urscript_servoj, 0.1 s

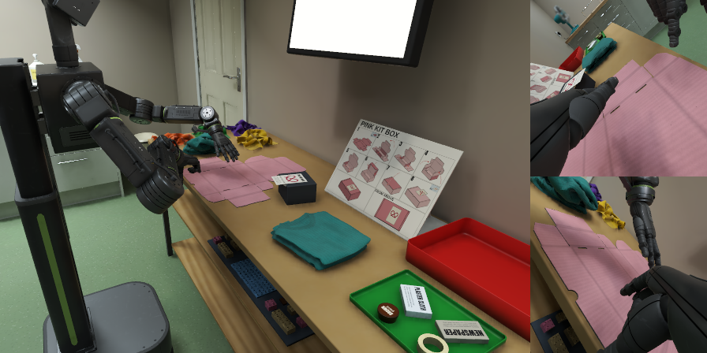R joints 27 46 -69 136 2 -68 60, 381 -63 830, 17 12 -98, 89 40 21, 58, tips 13 -10 104, 13 86 105, 5 36 62, -9 34 56, -18 32 50. L joints 54 26 -60 74 91 -62 -55, 550 37 828, 1 -12 -99, -7 99 -12, 24, tips 48 -87 63, 22 -117 85, 3 -128 85, -15 -121 82, -33 -102 73. Torso joints 704. Base. Camera -6 -1306 1379, 45 80 -40, 87 -49 0
servoj([0.4797, 0.8097, -1.2031, 2.3732, 0.0375, -1.1885, 1.0388]) # right
rq_move(71) # right
set_thumb([0.013, -0.010, 0.104]) # right
set_index([0.013, 0.086, 0.105]) # right
set_middle([0.005, 0.036, 0.062]) # right
set_ring([-0.009, 0.034, 0.056]) # right
set_little([-0.018, 0.032, 0.050]) # right
servoj([0.9349, 0.4476, -1.0537, 1.2844, 1.5810, -1.0874, -0.9660]) # left
rq_move(180) # left
set_thumb([0.048, -0.087, 0.063]) # left
set_index([0.022, -0.117, 0.085]) # left
set_middle([0.003, -0.128, 0.085]) # left
set_ring([-0.015, -0.121, 0.082]) # left
set_little([-0.033, -0.102, 0.073]) # left
set_torso([0.704])
set_base([0.000, 0.000, 0.0000])

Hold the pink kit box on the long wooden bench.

servoj([0.4804, 0.8094, -1.2032, 2.3728, 0.0386, -1.1893, 1.0380]) # right
rq_move(120) # right
set_thumb([0.013, 0.001, 0.100]) # right
set_index([0.013, 0.074, 0.096]) # right
set_little([-0.018, 0.033, 0.051]) # right
servoj([0.8896, 0.3998, -1.0535, 1.1633, 1.5896, -1.0574, -1.0876]) # left
rq_move(182) # left
set_thumb([0.047, -0.087, 0.063]) # left
set_index([0.023, -0.120, 0.082]) # left
set_middle([0.003, -0.129, 0.085]) # left
set_little([-0.033, -0.104, 0.071]) # left
